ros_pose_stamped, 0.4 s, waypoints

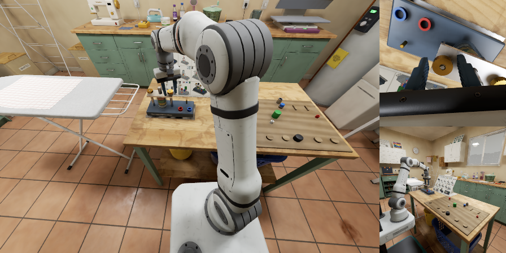R 549 221 141, 1 -1 -100, -35 94 -1, 44. Base. Camera 0 146 527, 63 -3 -77, -5 -100 0
pose: {position: {x: 0.5491, y: 0.2206, z: 0.1413}, orientation: {x: -0.178, y: 0.984, z: -0.004, w: 0.004}}
gripper: {position: 0.0436}
base: {forward: 0.0000, left: 0.0000, turn_left: 0.000}

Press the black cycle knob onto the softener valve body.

pose: {position: {x: 0.5483, y: 0.2187, z: 0.1639}, orientation: {x: -0.181, y: 0.983, z: -0.003, w: 0.004}}
base: {forward: 0.0002, left: 0.0000, turn_left: -0.001}
